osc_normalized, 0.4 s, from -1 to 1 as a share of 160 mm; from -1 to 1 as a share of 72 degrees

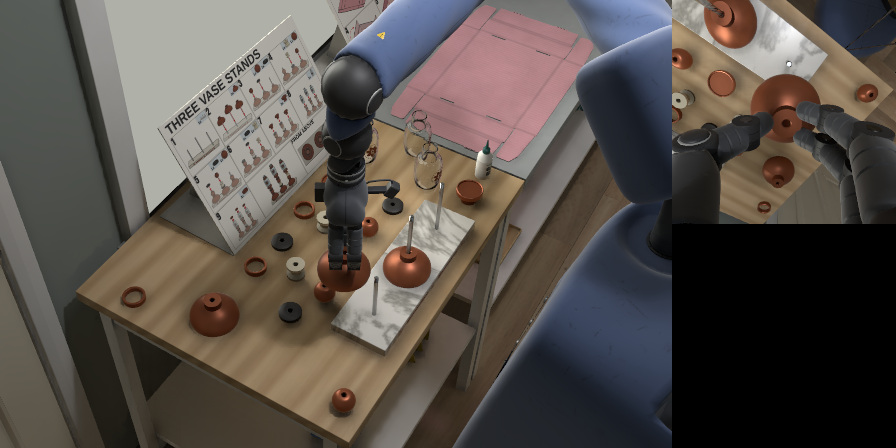R 575 -32 204, 0 0 -100, -74 67 0, 21, tips 0 -22 177, 15 22 179, -15 21 178. Base. Camera -179 660 1399, 50 -45 -74, -66 -75 1

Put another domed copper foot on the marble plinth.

[-0.181, -0.199, -0.026, -0.009, 0.019, -0.007, 0.92, 0.000, 0.000, 0.000, 0.000, 0.000, 0.000, 0.000, 0.000, 0.000, 0.000, 0.000, 0.000]
